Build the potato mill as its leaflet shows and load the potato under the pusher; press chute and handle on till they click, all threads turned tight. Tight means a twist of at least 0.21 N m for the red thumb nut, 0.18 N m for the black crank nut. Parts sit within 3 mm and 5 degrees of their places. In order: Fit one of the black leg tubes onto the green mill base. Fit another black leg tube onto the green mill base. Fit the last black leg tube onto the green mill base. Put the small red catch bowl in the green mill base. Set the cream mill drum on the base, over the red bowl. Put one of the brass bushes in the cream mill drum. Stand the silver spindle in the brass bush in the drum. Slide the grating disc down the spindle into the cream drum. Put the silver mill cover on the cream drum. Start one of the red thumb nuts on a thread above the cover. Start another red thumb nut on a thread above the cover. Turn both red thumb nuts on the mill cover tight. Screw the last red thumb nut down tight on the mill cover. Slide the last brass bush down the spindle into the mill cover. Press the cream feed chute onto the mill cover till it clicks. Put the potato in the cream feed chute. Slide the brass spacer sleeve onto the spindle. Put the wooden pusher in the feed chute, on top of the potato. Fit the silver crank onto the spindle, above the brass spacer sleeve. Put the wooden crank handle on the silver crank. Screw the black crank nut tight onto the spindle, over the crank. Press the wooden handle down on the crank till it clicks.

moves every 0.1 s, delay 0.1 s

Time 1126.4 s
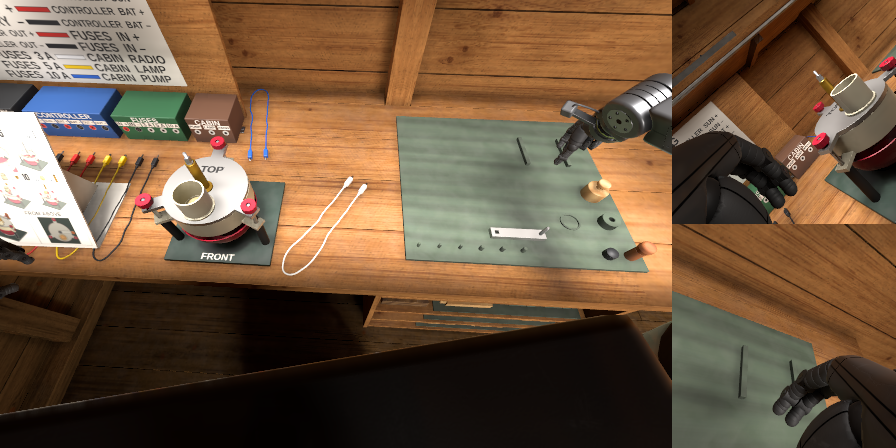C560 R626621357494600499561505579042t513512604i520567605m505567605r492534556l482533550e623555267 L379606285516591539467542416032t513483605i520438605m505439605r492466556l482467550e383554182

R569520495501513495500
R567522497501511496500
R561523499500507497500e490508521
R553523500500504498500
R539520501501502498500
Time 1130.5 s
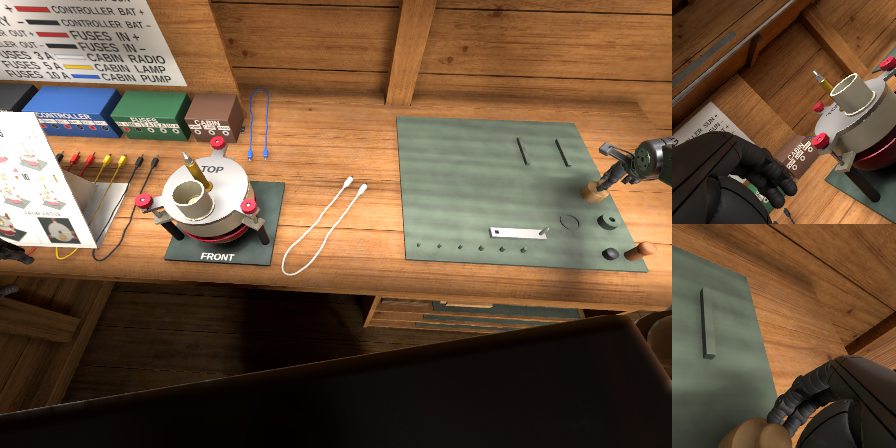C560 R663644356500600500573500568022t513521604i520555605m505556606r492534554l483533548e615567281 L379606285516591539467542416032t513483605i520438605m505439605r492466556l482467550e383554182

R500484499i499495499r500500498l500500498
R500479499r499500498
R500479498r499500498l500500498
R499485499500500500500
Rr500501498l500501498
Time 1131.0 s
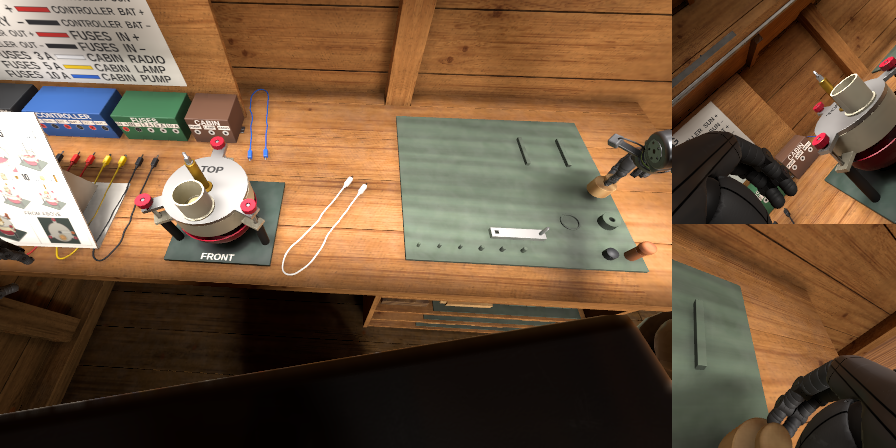C560 R663638356500600500573500568022t513521604i520555605m506555605r491534551l482533546e617563278 L379606285516591539467542416032t513483605i520438605m505439605r492466556l482467550e383554182

hold
hold
hold
R493491498r500501499
R484483497
R468475495500497500500
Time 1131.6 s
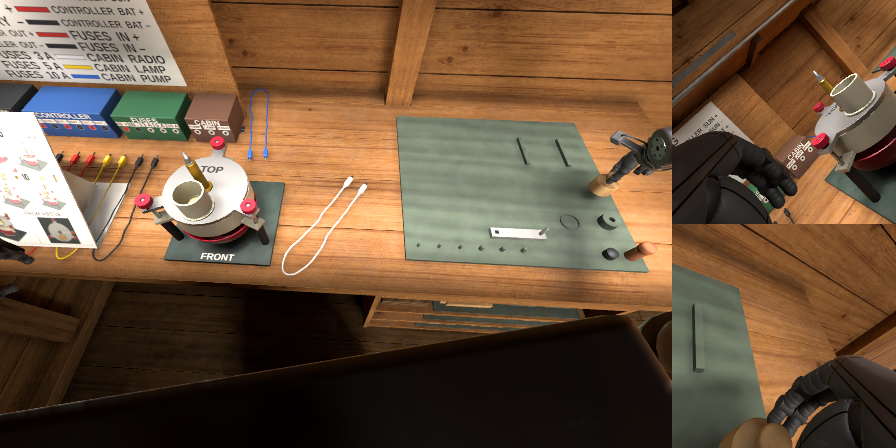C560 R662637356500600500573500568022t513521604i520555605m506555605r492535549l482534544e617562277 L379606285516591539467542416032t513483605i520438605m505439605r492466556l482467550e383554182

R452472494500493500500
R440472495500489500500
R434474495500486500500
R431476497500484501500
R430478498500483501500
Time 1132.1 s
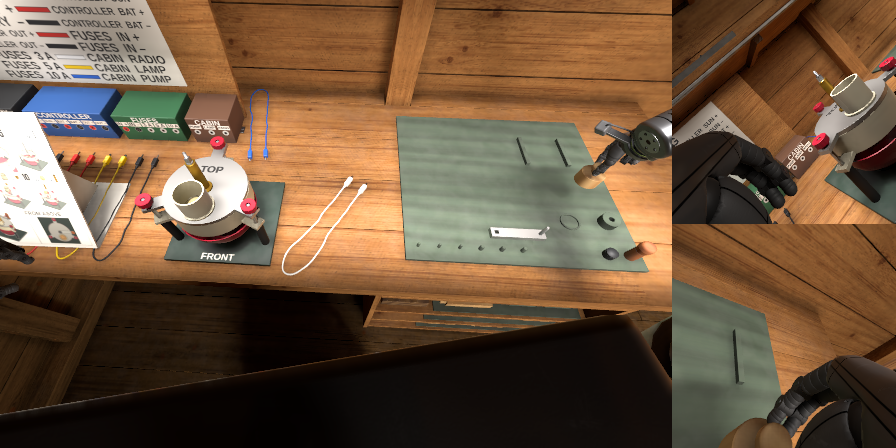C560 R641626354501600500564499577022t513521604i520555605m506555605r492535549l482534544e623555265 L379606285516591539467542416032t513483605i520438605m505439605r492466556l482467550e383554182

R430479499499481501500
R429481499499480501500
R429482500499478501500
R429483500499477501500
R429483500499476501500
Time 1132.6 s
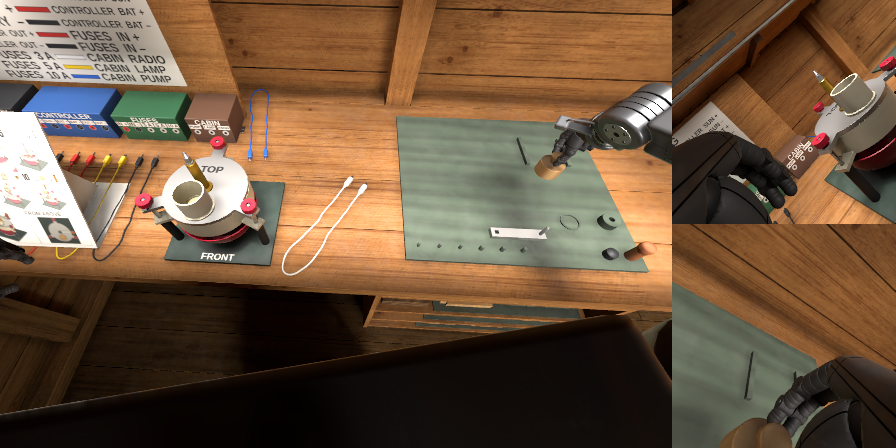C560 R611617355501600500541500591022t513521604i520555605m506555605r492535549l482534544e624554263 L379606285516591539467542416032t513483605i520438605m505439605r492466556l482467550e383554182

R429483500500476501500
R429484500500475501500e495498518
R429485499499475501500e494497520
R431486498499475501500e491497524
R432486497499475501500e490498524
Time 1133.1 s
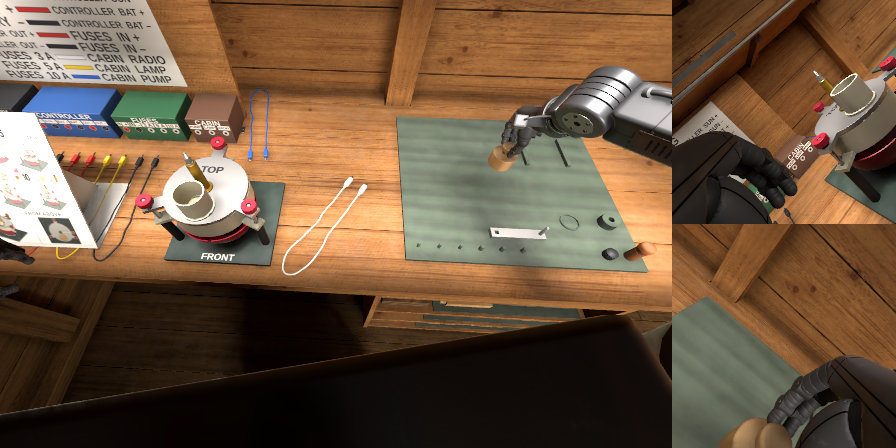C560 R582611355501600500507500600022t513521604i520555605m506555605r492535549l482534544e621554271 L379607285516591539467542416032t513483605i520438605m505439605r492466556l482467550e383554182

R433486495500474501500e489497525
R434487494500474501500
R435487493500475501500
R436488491499475501500
R436488490499475501500
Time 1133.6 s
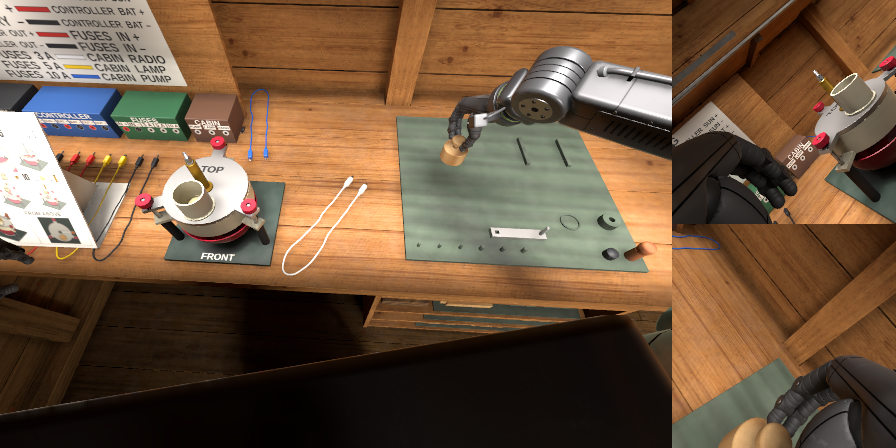C560 R554606353501600499471501596022t513521604i520555605m506555605r492535549l482534544e616553282 L379606285516591539467542416032t513483605i520438605m505439605r492466556l482467550e383554182

R436488489500475501500
R436488488500475501500e476496532
R436488486500475501500e473495533
R436489484500475501500e470493531
R435489483500475501500
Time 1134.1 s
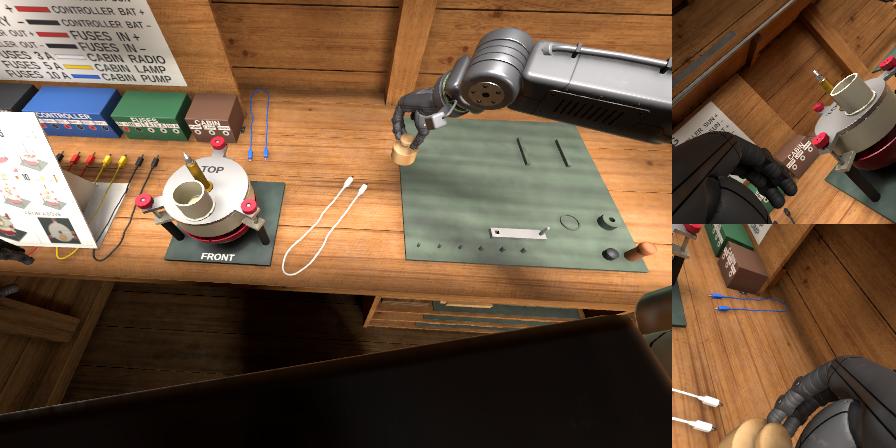C560 R530601349501600499442501581022t513521604i520555605m506555605r492535549l482534544e608552292 L379607285516591539467542416032t513483605i520438605m505439605r492466556l482467550e383554182

R434489482500475501500
R433489481500475501500
R432490479500476501500
R432491478499476501500e452497529
R432491478500477501500e447494527
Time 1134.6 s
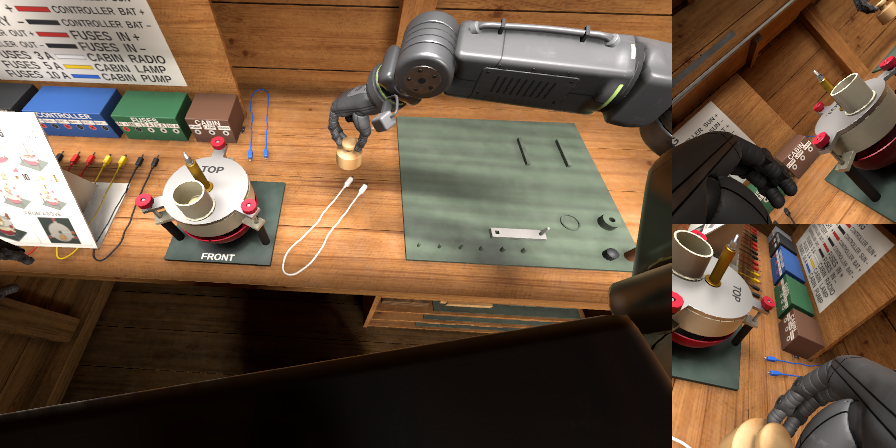C560 R499597341501600499415501553022t513521604i520555605m506555605r492535549l482534544e588550308 L379607285516591539467542416032t513483605i520438605m505439605r492466556l482467550e383554182

R433491478500478501500
R433491478500480501500
R433491478500481501500
R432493479500482501500
R432494479500483501500
